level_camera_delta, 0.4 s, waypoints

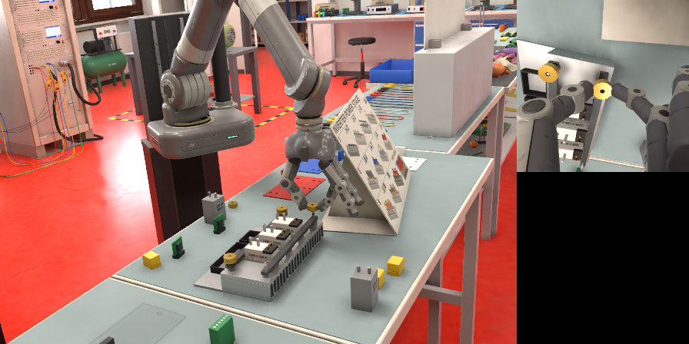R 83 505 1186, -1 100 1, 95 1 -31, 21, tips 0 -24 175, 30 102 174, 0 20 177, -30 99 175. Base. Camera 606, -3 34 94, 100 8 0

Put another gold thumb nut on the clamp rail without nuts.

R500507500500499500485t500513496i500507495m500480492r500500500 B500500500
